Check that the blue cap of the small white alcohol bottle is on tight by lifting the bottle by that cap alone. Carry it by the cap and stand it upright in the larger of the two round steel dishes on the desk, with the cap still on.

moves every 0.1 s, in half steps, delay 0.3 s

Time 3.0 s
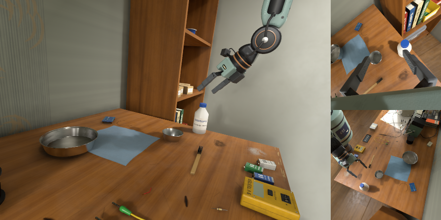C515 R540521416455574549580509559080e567387357

R502530534e455544496
R497518519
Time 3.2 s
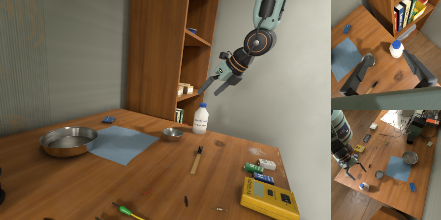C515 R542525421464576554586504552080e560391355

hold
R499502502
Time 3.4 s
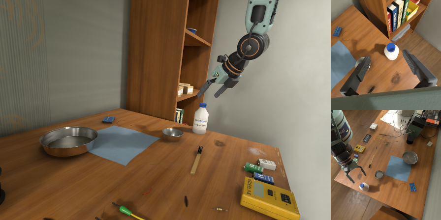C515 R543527424468577555588501548080e557393355

hold
hold
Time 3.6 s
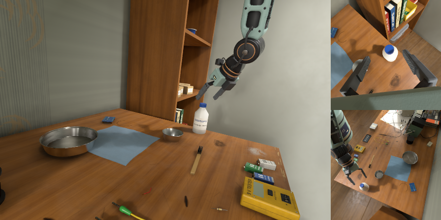C515 R542529426470577556588500547080e554397355

R500510507e487516499
R499522516e474534500
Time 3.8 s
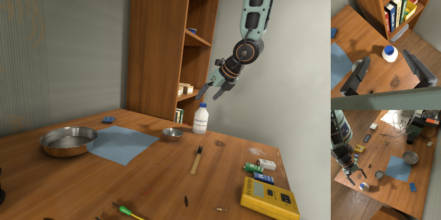C515 R542530426470577556588500547080e554397355

R497538527500502500500e460556500
R496546536e465560506
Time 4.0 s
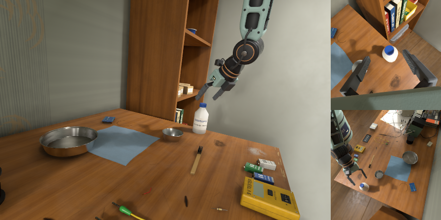C515 R542530427470577556588500547080e553397355

R495546535e477560514
R492540531e489546517
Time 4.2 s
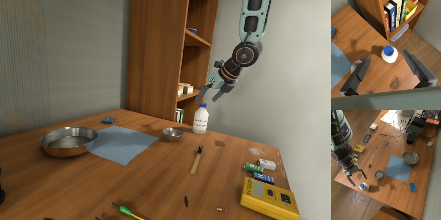C515 R542532428470577556588500547080e552399355

R496526521e496530514
R496516514e497518508
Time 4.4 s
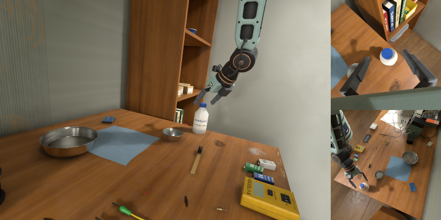C515 R541538432470577556589500546080e548407356

R498508506e500510504
Re501506503
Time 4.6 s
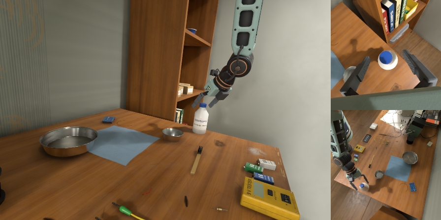C515 R541541434470577556589500546080e547411357

hold
R501498498500502500460
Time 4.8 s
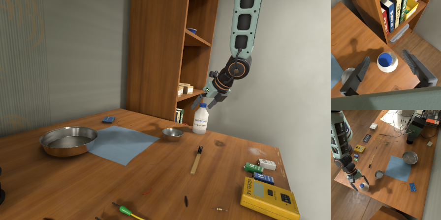C515 R541541435470577556589500546080e547411358

R500498500500502500460
R500498500500500500460
hold
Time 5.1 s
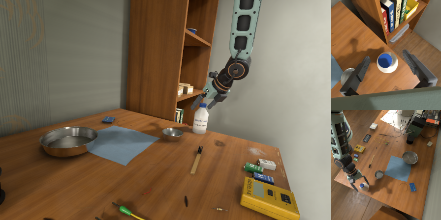C515 R541542435470577556589500546080e547412358

hold
R501500498500500500460
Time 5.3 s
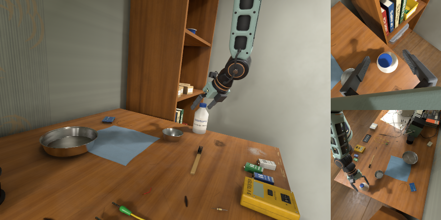C515 R541542435471577556589500546080e547412358

R501500498500500500460
R500500500500500500460
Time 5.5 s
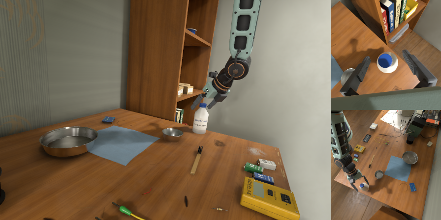C515 R541542435470577556589500546062e547412358

hold
hold
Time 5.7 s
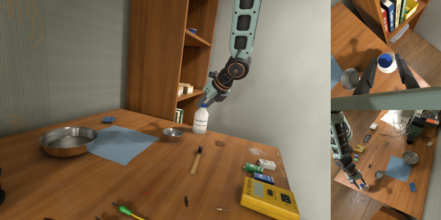C515 R541542435470577556589500546040e547412358

hold
hold
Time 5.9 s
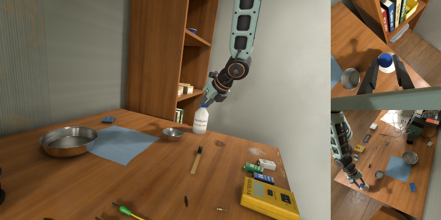C515 R541542435470577556589500546028e547412358

R500492500
R500484500
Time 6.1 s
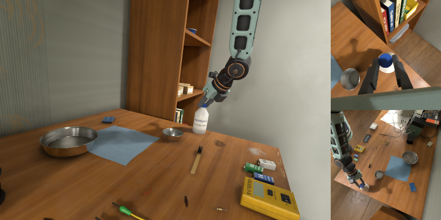C515 R541542435471577556589500546028e547412358

R501470498
R501458498
